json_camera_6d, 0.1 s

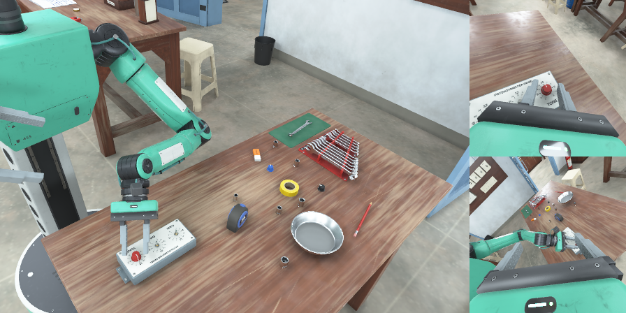R -362 -15 606, 73 15 67, 24 85 -46, 110. L -249 233 832, 6 98 -19, -99 3 -15, 40. Camera 789, 7 -77 -63
{"right": {"position": [-0.362, -0.015, 0.606], "rotation": [0.641, -0.495, -0.586, 0.239, 0.855, -0.460], "gripper": 0.110}, "left": {"position": [-0.249, 0.233, 0.832], "rotation": [0.137, -0.197, -0.971, -0.989, 0.032, -0.146], "gripper": 0.040}}

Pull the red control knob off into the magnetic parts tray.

{"right": {"position": [-0.362, -0.015, 0.607], "rotation": [0.641, -0.496, -0.586, 0.239, 0.854, -0.461], "gripper": 0.110}, "left": {"position": [-0.249, 0.239, 0.834], "rotation": [0.136, -0.200, -0.970, -0.989, 0.032, -0.145], "gripper": 0.040}}
